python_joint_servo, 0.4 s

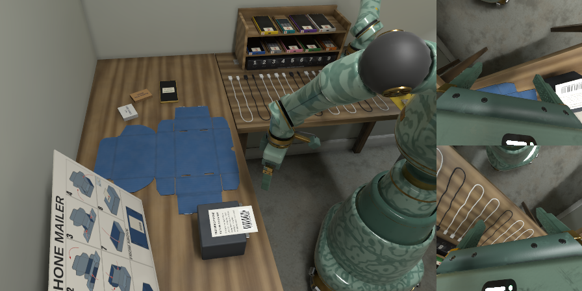R joints 94 31 -108 125 -128 90 -110, 335 -97 152, 0 0 -100, 0 100 0, 110. L joints -61 142 22 100 118 -43 53, 448 326 96, 0 0 -100, 0 100 0, 110. Torso joints 374. Base. Camera 364 906 766, 28 -64 -71, -90 -43 3
right.servo_j([1.643, 0.534, -1.886, 2.183, -2.239, 1.568, -1.926])
right.gripper.move(0.110)
left.servo_j([-1.066, 2.478, 0.385, 1.752, 2.058, -0.745, 0.931])
left.gripper.move(0.110)
torso.move(0.374)
base.move(0.000, 0.000, 0.000)

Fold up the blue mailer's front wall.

right.servo_j([1.644, 0.537, -1.886, 2.186, -2.240, 1.568, -1.925])
left.servo_j([-1.065, 2.480, 0.384, 1.754, 2.057, -0.744, 0.934])
base.move(0.010, 0.010, 0.214)
